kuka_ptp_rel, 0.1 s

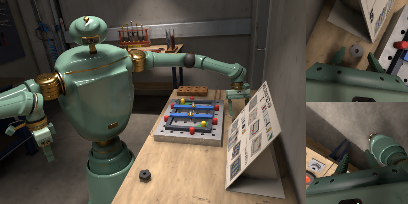R joints 88 84 -66 131 -126 122 96, 365 -359 172, 1 0 -100, -100 1 -1, 50. L joints 77 69 -70 65 125 -81 -27, 565 522 65, 30 -26 -92, -65 -76 1, 68. Torso joints 258. Base. Camera 1194 -438 674, -75 51 -42, 60 79 -10

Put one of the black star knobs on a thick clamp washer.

L: PTP_REL {A1 -0.17, A2 -0.41, A3 -0.06, A4 -0.08, A5 -0.33, A6 0.41, A7 0.10}
